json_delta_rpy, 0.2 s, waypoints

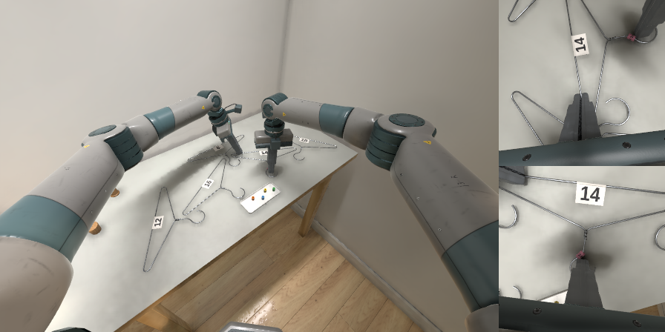R 699 -13 19, -9 -2 -100, 23 -97 0, 0. L 797 129 16, 9 -36 -93, -97 -24 0, 1. Base. Camera 138 10 588, 70 8 -71, 11 -99 0

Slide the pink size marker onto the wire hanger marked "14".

{"right": {"position": {"x": 7.1, "y": 1.9, "z": -0.1}, "rotation": {"roll": 0.0, "pitch": -0.4, "yaw": 3.4}}, "left": {"position": {"x": -0.2, "y": -0.5, "z": -0.4}, "rotation": {"roll": 0.0, "pitch": 0.0, "yaw": -0.1}, "grip": 0.00}, "base": {"forward": 0.0, "left": 0.1, "turn_left": 0.0}}
